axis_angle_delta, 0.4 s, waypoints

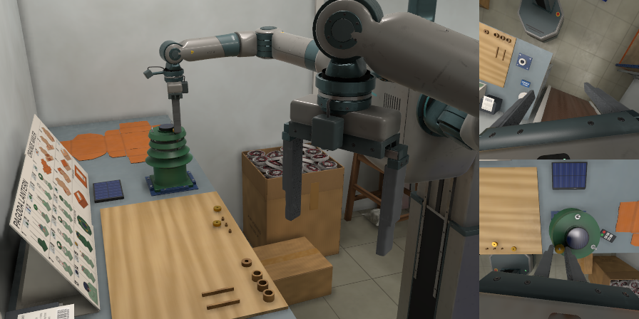R 532 -638 230, 0 0 -100, -12 -99 0, 28. L 478 477 438, 0 0 -100, -54 84 0, 128. Base. Camera 748 1001 770, -24 -90 -38, -96 27 -2

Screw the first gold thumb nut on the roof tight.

right position: 0.1 0.2 0.0; rotation: 0.00 0.00 -1.00 34.2; gripper: 0.0
left position: 0.0 0.0 0.0; rotation: -0.98 0.19 -0.03 0.1
base: 0.0 0.0 0.0
